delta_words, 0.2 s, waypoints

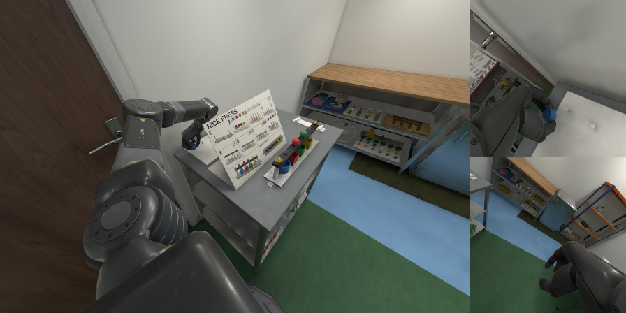R 583 201 -77, 0 100 0, 77 0 64, 12, tips 14 28 125, 15 66 126, 6 43 74, -10 41 66, -22 39 60. L -237 505 630, 0 100 0, 95 0 30, 19, tips 15 -31 123, 24 -65 125, 5 -65 124, -10 -41 57, -21 -41 52. Base. Head 50 41. Camera 561, -3 68 73, 100 5 0

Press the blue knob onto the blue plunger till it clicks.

R right 0 tipaway 0t500500500i500500500m500500500r500500500l501500499 L right 2 up 3 tipaway 0 close 15t502475490i498514496m500513495r499500500l500500500 E499500
